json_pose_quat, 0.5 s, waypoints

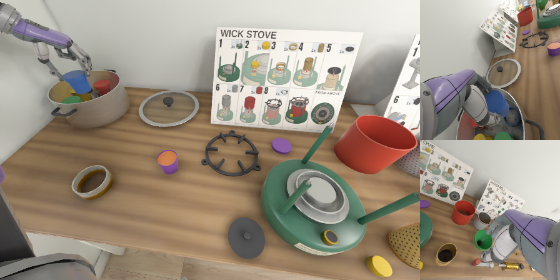R 454 -339 1153, 0 0 -100, 100 10 0, 40, tips 15 19 125, 24 74 125, 7 74 125, -10 40 66. L 344 645 1036, 0 -1 -100, -89 46 0, 51, tips 15 -13 124, 25 -80 125, 7 -79 125, -10 -43 56. Base. Head 33 48. Camera 165 43 1270, 56 36 -74, 54 -84 0
{"right": {"position": [0.454, -0.339, 1.153], "rotation": [0.001, 0.673, 0.740, 0.000], "gripper": 0.040, "thumb": [0.015, 0.019, 0.125], "index": [0.024, 0.074, 0.125], "middle": [0.007, 0.074, 0.125], "ring": [-0.010, 0.040, 0.066]}, "left": {"position": [0.344, 0.645, 1.036], "rotation": [0.003, 0.520, -0.854, 0.003], "gripper": 0.051, "thumb": [0.015, -0.013, 0.124], "index": [0.025, -0.080, 0.125], "middle": [0.007, -0.079, 0.125], "ring": [-0.010, -0.043, 0.056]}, "base": [0.000, 0.000, 0.000], "head": [0.574, 0.838]}

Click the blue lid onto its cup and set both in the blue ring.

{"left": {"position": [0.346, 0.646, 1.008], "rotation": [0.001, 0.520, -0.854, 0.000], "gripper": 0.037, "thumb": [0.017, -0.038, 0.120], "index": [0.023, -0.066, 0.123], "middle": [0.006, -0.067, 0.122]}}
